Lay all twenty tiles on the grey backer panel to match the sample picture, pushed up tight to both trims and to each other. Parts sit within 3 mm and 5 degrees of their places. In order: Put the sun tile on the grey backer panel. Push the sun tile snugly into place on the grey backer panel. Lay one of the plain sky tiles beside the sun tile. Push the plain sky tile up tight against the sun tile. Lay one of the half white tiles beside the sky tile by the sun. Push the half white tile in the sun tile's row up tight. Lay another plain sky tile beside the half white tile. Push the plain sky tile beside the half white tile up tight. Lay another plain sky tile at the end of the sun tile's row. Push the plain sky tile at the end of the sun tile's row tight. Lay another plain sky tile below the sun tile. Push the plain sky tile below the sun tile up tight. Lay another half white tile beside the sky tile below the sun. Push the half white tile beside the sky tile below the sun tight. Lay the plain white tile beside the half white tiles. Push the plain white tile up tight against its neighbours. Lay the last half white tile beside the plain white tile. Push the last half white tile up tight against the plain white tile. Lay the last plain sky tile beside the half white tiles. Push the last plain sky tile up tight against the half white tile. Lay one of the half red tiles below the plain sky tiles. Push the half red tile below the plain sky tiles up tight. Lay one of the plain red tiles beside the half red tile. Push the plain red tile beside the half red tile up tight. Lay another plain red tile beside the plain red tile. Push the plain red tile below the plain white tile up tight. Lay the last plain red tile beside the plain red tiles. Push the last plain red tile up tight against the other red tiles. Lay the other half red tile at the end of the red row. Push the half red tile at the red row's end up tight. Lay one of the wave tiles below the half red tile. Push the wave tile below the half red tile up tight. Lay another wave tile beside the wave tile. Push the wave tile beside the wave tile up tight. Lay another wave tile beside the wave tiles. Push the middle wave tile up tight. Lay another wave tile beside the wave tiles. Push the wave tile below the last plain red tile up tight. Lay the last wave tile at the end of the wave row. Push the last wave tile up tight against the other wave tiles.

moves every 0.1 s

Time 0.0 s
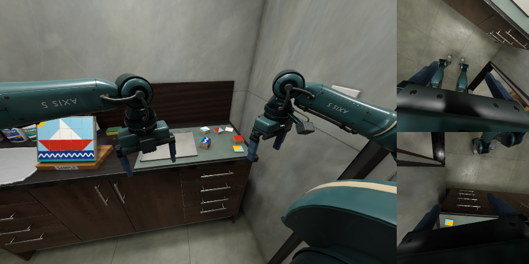C531 R554573332500600499411500454110e616543298 L468572318501600500589499546110e412516268 E473532

hold
L497498500
L493495501
L485490501500500501500
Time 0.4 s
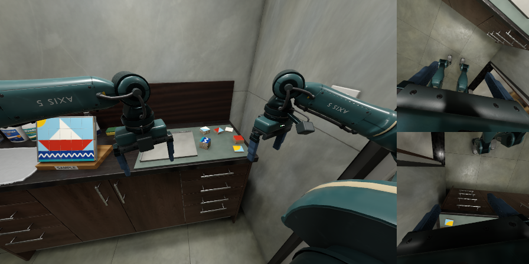C531 R554573332500600499411500454110e616543298 L466570318500600500589500546110e411516268 E473532

L476484501
L469477500500499501500
L463472498
L460470496
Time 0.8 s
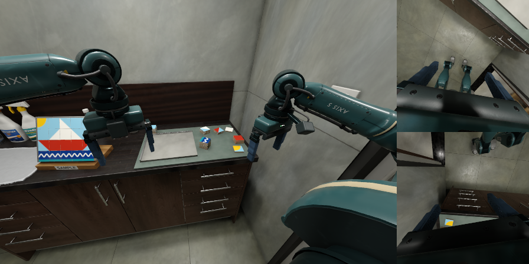C531 R554573332500600499411500454110e616543298 L452559317499600500589501546110e405513262 E473532

L458469494
L460470491
L460470488
L464473487499500500500e486491478
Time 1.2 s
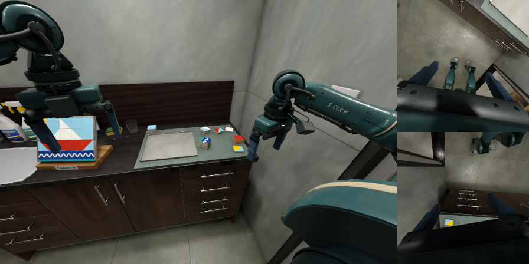C531 R554573332500600499411500454110e616543298 L436547314499600500589500546110e396510252 E473532

L470477488499500499500
L479483490
L487490493e496494489
L493495497500500500500e499494492
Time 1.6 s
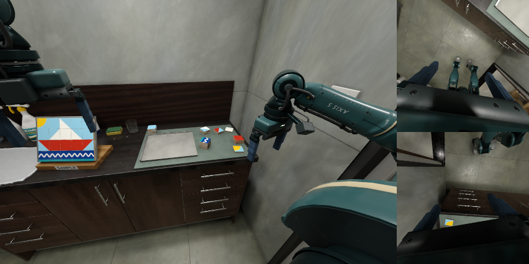C531 R554573332500600499411500454110e616543298 L425539309500600500589500546110e393507246 E473532

L497498499
hold
hold
B501500500
B506501500
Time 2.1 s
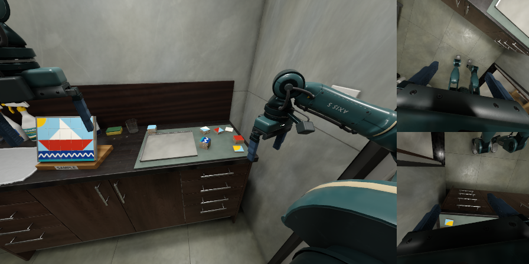C531 R554573332500600499411500454110e616543299 L425539309501600500589500546110e393506245 E473532

B515502500
B525503499
B535505499
B543506499
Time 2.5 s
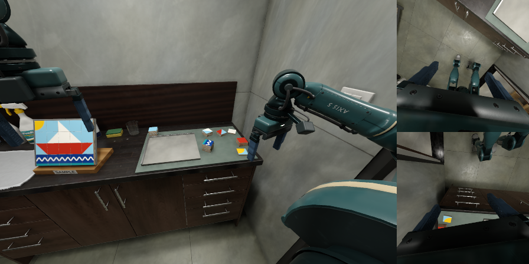C531 R554573332500600499411500454110e616543299 L425539309500600500589500546110e392506245 E473532

B551507499
B557507499
B561508499
B564508498
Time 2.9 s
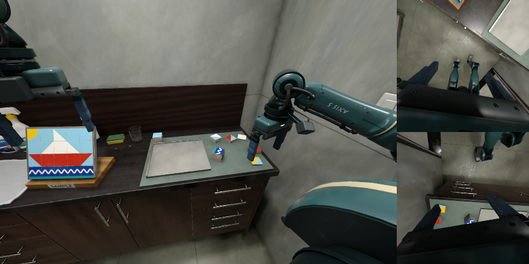C531 R554573332500600499411500454110e614543301 L425539309500600500589500546110e391506248 E473532

B565509498
B565509499
B564508499
B562508498
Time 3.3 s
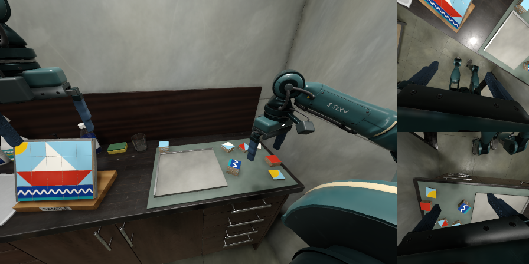C531 R554573332500600499411500454110e616543299 L425539309501600500589500546110e393506245 E473532

B557507498
B551507499
B543506500
B535505499
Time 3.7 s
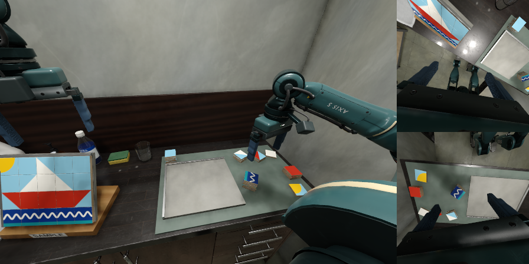C532 R554573332500600499411500454110e616543298 L425539309501600500589500546110e393506245 E473532

B526503499
B517502500
hold
hold
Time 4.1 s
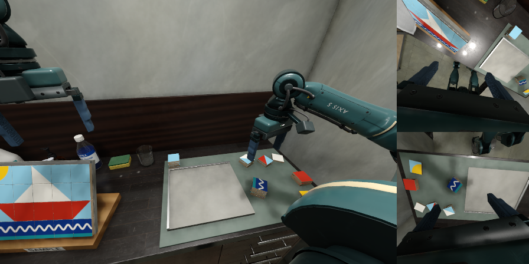C532 R554573332500600499411500454110e616543298 L425539309501600500589500546110e393506244 E473532

hold
hold
hold
hold
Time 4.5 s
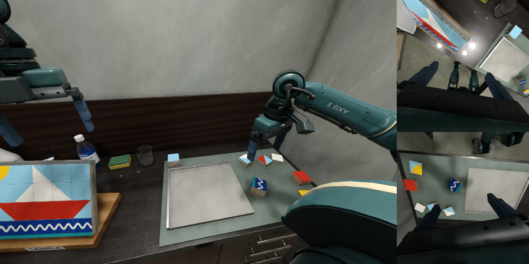C531 R554573332500600499411500454110e616543298 L425539309501600500589500546110e393506245 E473532

hold
hold
R501501500500502500500
R503502501500506499500
R507503502501513498500
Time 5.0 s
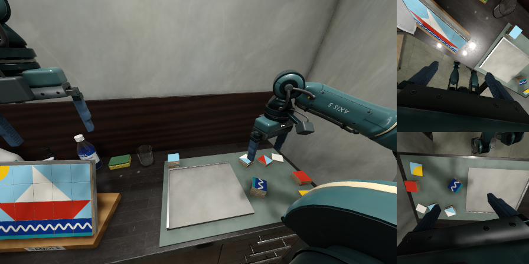C531 R555573333501600499409500458110e616542298 L425539309501600500589500546110e393506245 E473532

R511505503501520498500
R516506502501526498500e508488486
R520508502502532498500e509488481
R525510502503538498500e509486477
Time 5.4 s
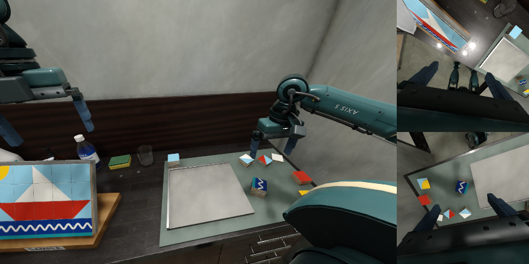C531 R561576334504600500400504496110e619537292 L425539309501600500589500546110e393506245 E473532

R529513500502542498500e510486473
R531514498502544500500e510490470
R533515495503546500500e509492468
R533516493503545501500e508496467
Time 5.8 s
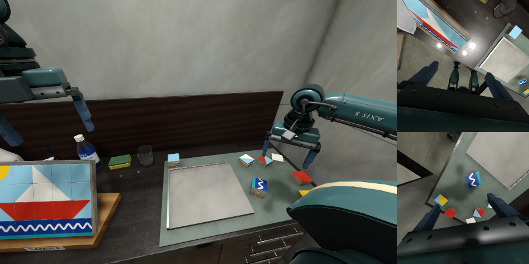C531 R573581333505600500415504552110e624532279 L425539309501600500589500546110e393506245 E473532

R531517491502544502500e507499468
R528517489502541502500e505500470
R523517489501536502500e504501473
R518515489501530503500e502503477
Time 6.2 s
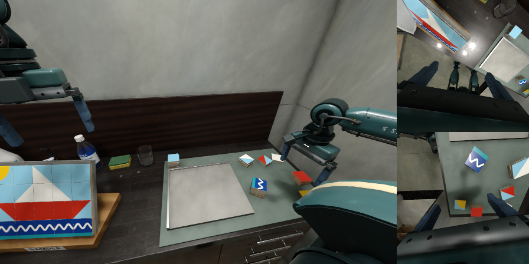C531 R586589329503600500465501593110e626532265 L425539309501600500589500546110e393506245 E473532

R514511491501523502500e501502482
R510508494500516501500e501503489
R505504497500508501500
R501501499
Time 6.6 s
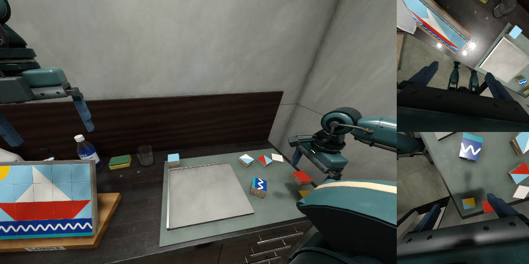C531 R592594326500600500496500600110e627533259 L425539309500600500589500546110e393506245 E473532

hold
hold
hold
E495504
E475521
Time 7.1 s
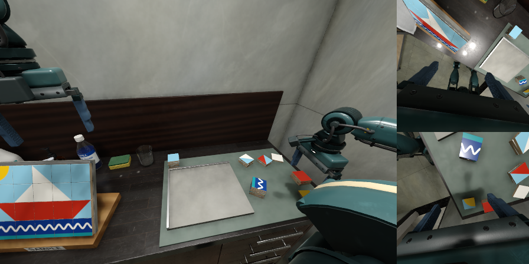C531 R592594326500600500496500600110e627533259 L425539309500600500589500546110e393506245 E473532

E449542
E433555
E439551
E461532
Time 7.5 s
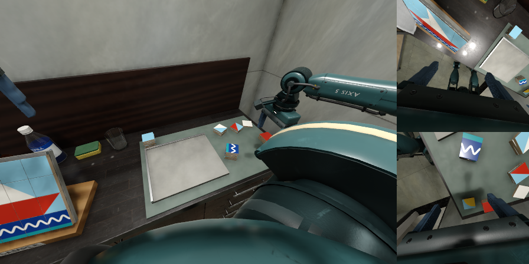C543 R565589346500600500472500596110e615529290 L408535290501600500575500566110e392502220 E459543

hold
hold
hold
hold
hold
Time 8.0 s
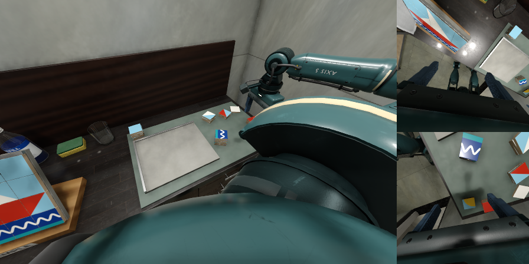C546 R558588351500600500466500594110e611528298 L404533284501600500571500571110e392501214 E455546

hold
R505508502500500500462
R511517505
R520528510500501500500
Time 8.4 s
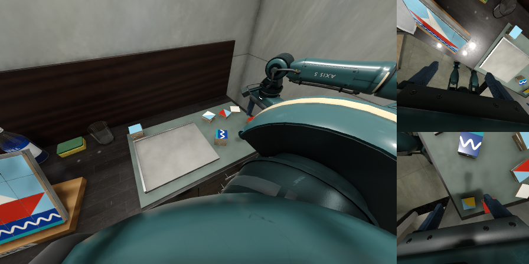C546 R561593352500600500466500594091e611528297 L404533284501600500571500571110e392501214 E455546

R528536515
R532539516499501499500
R531538515e499505506
R523530511e499505505
